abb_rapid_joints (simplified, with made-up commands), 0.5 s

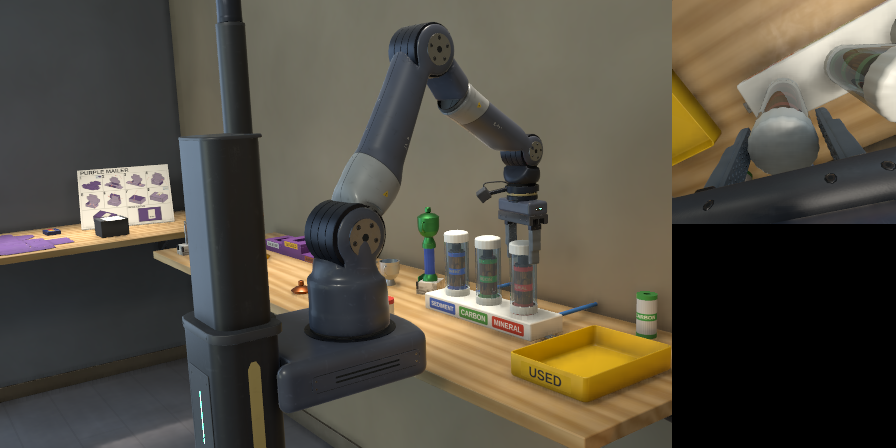R joints -3 36 85 0 58 -167, 523 29 167, 0 0 -100, 17 98 0, 67. Torso joints 527. Base. Camera -588 -1045 503, 51 84 -16, 85 -52 -5
MoveAbsJ [-3.4,36.4,85.3,0.2,58.1,-166.6], v10, fine, tool0;
g_MoveTo 66.5;
Set_torso [526.7];
Set_base [0.0,0.0,0.0];

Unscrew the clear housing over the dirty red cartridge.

MoveAbsJ [-3.2,36.4,85.7,0.5,57.6,-104.9], v10, fine, tool0;
Set_base [0.1,0.0,0.0];
